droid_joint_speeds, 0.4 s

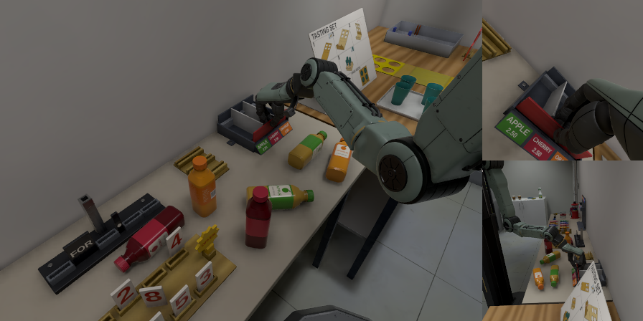R joints 25 7 88 17 -54 -43, 615 -182 68, 13 -19 -97, 98 17 9, 0, tips 19 46 148, 31 64 150, 7 64 149, -14 51 67. Torso joints 780. Base. Camera 85 388 606, 56 -48 -68, -64 -77 2

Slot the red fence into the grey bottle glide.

[0.00, 0.00, -0.01, 0.00, 0.01, -0.01, 1.00, 0.000, 0.000, 0.000, 0.000, 0.000, 0.000, 0.000, 0.000, 0.000, 0.000, 0.000, 0.000, 0.000, 0.000, 0.000, 0.000]
